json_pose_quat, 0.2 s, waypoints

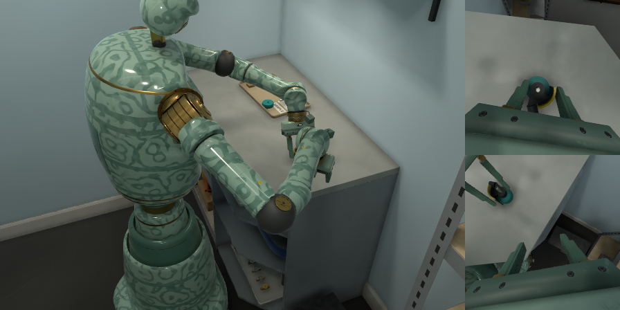R 461 -258 879, 31 27 -91, 66 -75 0, 69. L 516 -71 812, -9 -44 -89, -98 21 0, 53. Base. Camera -156 -1113 1790, 29 73 -63, 92 -39 -2
{"right": {"position": [0.461, -0.258, 0.879], "rotation": [0.074, -0.914, -0.346, -0.198], "gripper": 0.069}, "left": {"position": [0.516, -0.071, 0.812], "rotation": [0.177, 0.613, -0.756, 0.146], "gripper": 0.053}, "base": [0.000, 0.000, 0.000]}

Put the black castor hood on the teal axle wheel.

{"left": {"position": [0.517, -0.071, 0.812], "rotation": [0.176, 0.613, -0.756, 0.147]}}
